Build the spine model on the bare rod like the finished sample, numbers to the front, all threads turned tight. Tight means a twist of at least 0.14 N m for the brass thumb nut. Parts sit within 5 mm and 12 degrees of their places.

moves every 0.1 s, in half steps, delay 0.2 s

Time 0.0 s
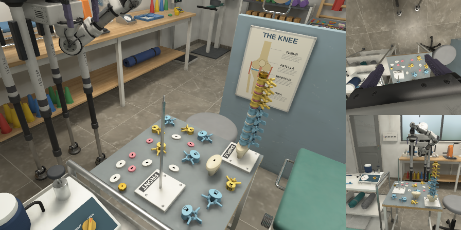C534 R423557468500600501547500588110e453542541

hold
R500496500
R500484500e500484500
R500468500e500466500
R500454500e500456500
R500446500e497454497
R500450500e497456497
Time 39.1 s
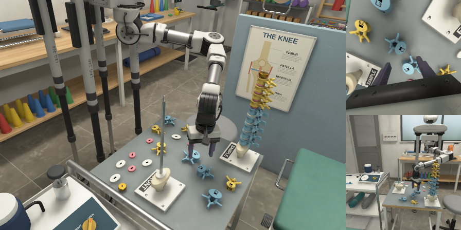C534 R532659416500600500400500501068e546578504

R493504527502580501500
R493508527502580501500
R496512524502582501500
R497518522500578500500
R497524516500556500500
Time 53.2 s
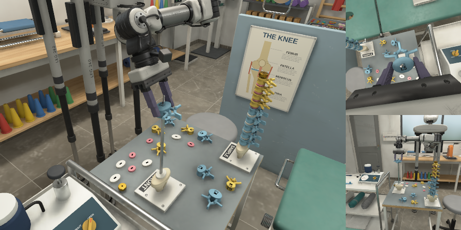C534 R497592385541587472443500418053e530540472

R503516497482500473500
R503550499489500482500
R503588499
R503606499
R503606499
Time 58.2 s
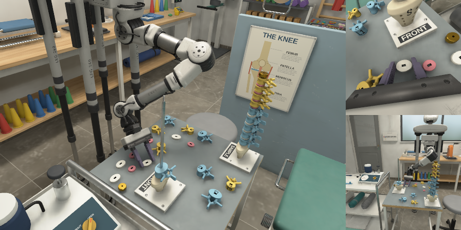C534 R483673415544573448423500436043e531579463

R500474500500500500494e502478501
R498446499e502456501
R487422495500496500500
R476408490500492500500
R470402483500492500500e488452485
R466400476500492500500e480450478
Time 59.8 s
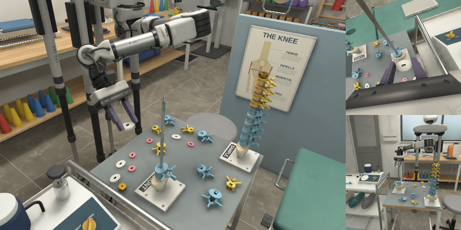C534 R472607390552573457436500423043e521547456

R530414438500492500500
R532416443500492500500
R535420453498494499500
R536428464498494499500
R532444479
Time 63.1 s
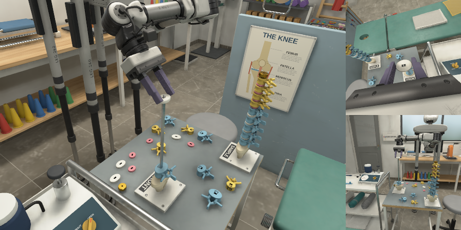C534 R498584384556573461443500418043e529538471

R501606498
R500608500
R500610500500500500500
R500610500
R500610500
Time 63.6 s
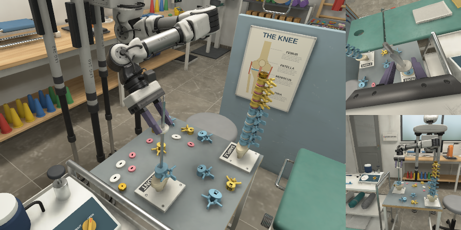C534 R498612384556573461443500418043e531551467

R500608500
R500598500
R502582501
R502562501
R500542500500500500514
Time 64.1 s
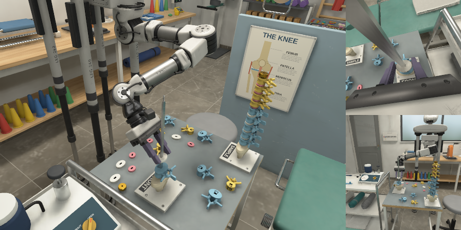C534 R498639384556573461443500418043e531566462

R500522500
hold
hold
hold
hold
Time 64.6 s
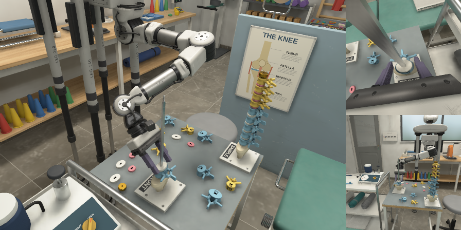C534 R498644384556573461443500418057e531570462

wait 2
R479494512e492492491
R462488529500500500509
R469488553502502505500
R492496571507504511500
R524508584513504517500
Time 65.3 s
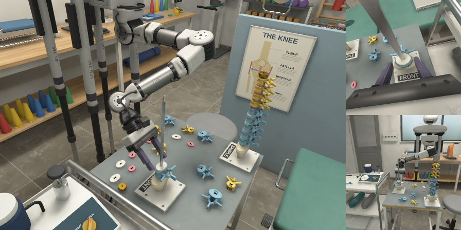C534 R493643390555574461443500418057e531568462

R550516587516506520500
R562522589516506520500e553484622
R564524590516506520500e546478630
R565522588516506522500
R568524587517506523500
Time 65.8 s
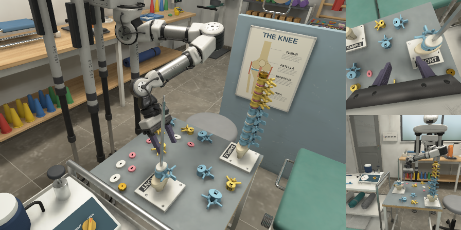C534 R505646413539587469438500421066e544564490

R568524587518508521500
R568526587519508519500
R565526588519506519500
R566528586518506521500
R566530586518506521500
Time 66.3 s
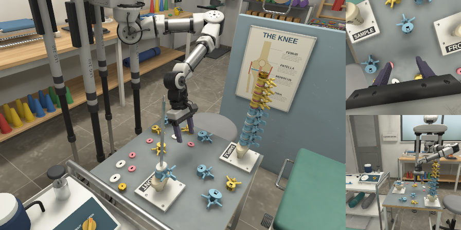C534 R521652434522596481434500425066e547561517

R564532583519506519500
R558534577518506517500
R551534566514506515500
R536532548511504510500
R522528529507502504500
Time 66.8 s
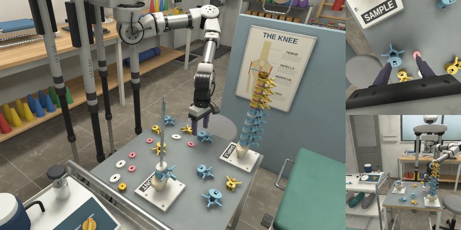C534 R538662457502600497430499429066e543560539

R511518512
hold
hold
R498500499
R498504499
R496518499
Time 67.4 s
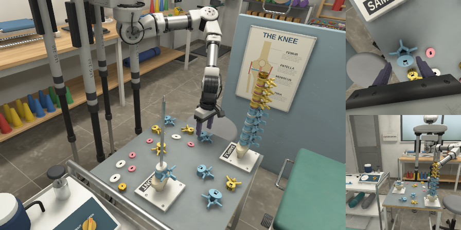C534 R541666460500600500429500430066e543562540

R493532496
R493534496
R497526497
R500514500
hold
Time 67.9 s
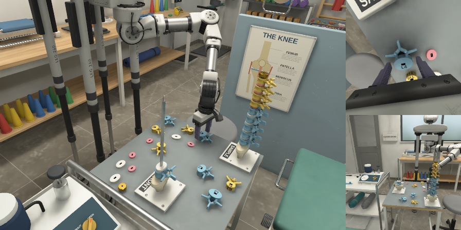C534 R540672460500600500429500430066e544566537

hold
R500500500500502500479
hold
R500500500500500500500
hold
hold
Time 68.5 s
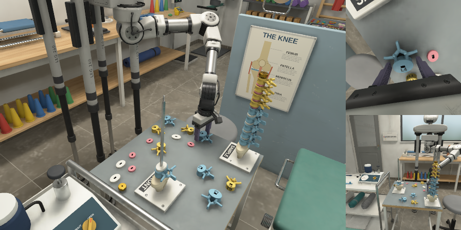C534 R540673460500600500428500430053e544566537

R500498500500500500492
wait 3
R500476500
R497448497
R483428482500498500500
R468418464500496500500
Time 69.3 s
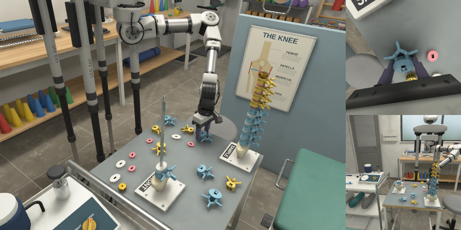C534 R540669460500600500429500430050e543563538

R454418450500494500500
R447422444499494502500
R444426441499496502500
R444428441500496500500
R443428438500494500500
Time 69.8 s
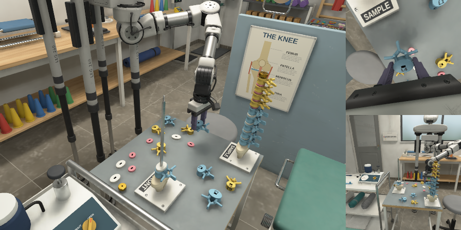C534 R530648449500600500432500427050e544552530

R443428438499494502500
R444428441499494502500
R446426441500496500500e499492447
R448422442500496500500e497496446
R451420445500494500500e494486445
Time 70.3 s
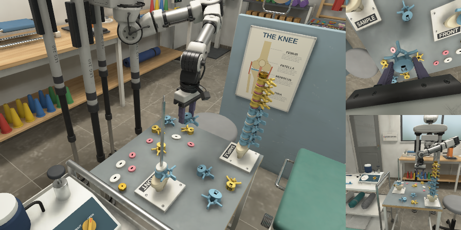C534 R515629433500600500435500424050e543544514

R452416448500494500500e495496446
R456414449499496502500e493494447
R459412452499496502500e486482449
R461408453500496500500e487490445
R464408456500494500500e485488446
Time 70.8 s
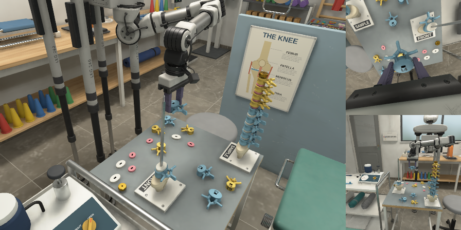C534 R502607419500600500438500421050e541541500

R473408457500494500500e476472452
R480412459500496500500
R483424463500496500500
R491442470
R498460476
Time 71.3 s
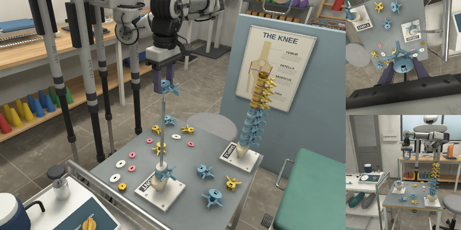C534 R495583408500600500442500419050e535534487

R500478487
hold
hold
hold
R509502469
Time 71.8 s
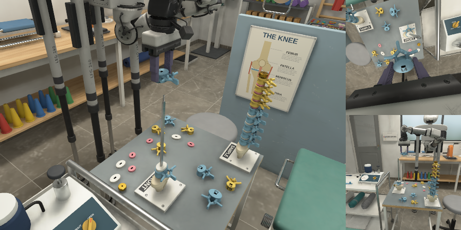C534 R494575404500600500443500418050e532532485

R518500443
R515500431500502500500
R511500436
R504502451
R499504466
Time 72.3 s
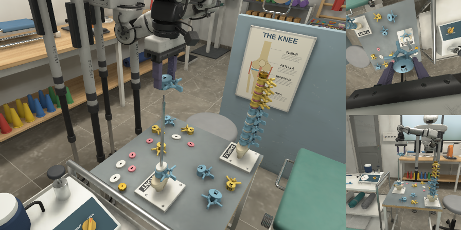C534 R497575391500600501442500419050e528533474

R496506480
R497506490
R499506496
R501508498
R500512500
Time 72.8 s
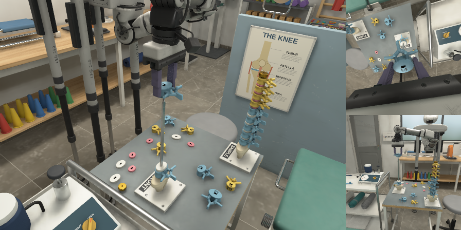C534 R496577385500600500442500419050e526535470

R499514502
R500510500
R500504500
hold
hold
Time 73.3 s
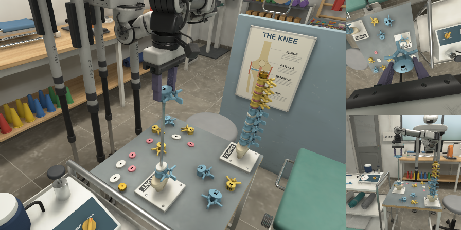C534 R496580385500600500442500419050e527536470

R500522500500500500507
R500544500498500499500
R502552501494500494500
R503560499492502487500
R503540499486500478500e512514508
R503514499480500472500e510510508
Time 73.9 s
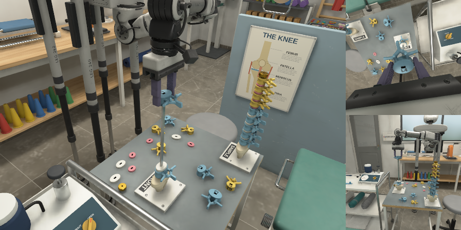C534 R496588385503600497442499419050e529538471

R503508499479500469500e507500511
R503512499479500469500e504502506
R503510499479500469500e504508501
R503508499479500469500e502504501
R503508499479500469500e499506496
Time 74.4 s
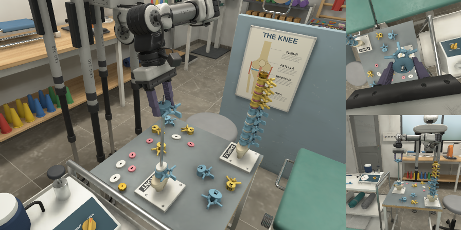C534 R497592385528594479441500419051e531540473

R503508499479500469500e501512492
R503514499481498470500e498510489
R503526499481498475500
R503558499489500483500
R503590499
